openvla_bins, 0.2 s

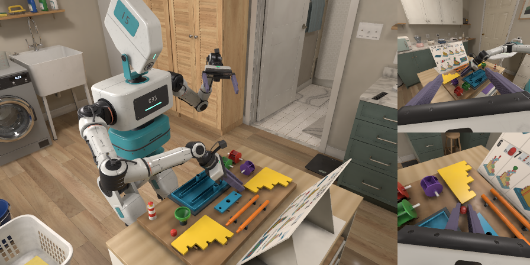R 166 216 1173, 69 59 41, 9 50 -86, 21. L 108 -197 1345, 10 72 -69, -99 -3 -17, 128. Camera 832, -3 -86 -51

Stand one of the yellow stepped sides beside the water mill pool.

128 129 128 128 127 128 21 128 128 128 128 128 128 255
